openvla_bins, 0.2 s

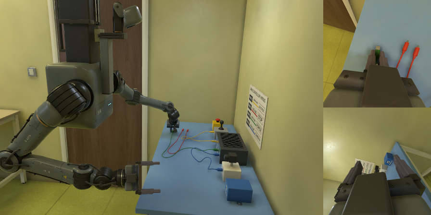R -18 273 963, 100 -2 2, 2 98 -20, 94. L 88 184 1981, 0 60 80, 100 2 -1, 14. Base. Camera 720, 2 -96 -27

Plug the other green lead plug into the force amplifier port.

128 128 128 128 128 128 255 128 128 128 128 127 129 11 128 128 128
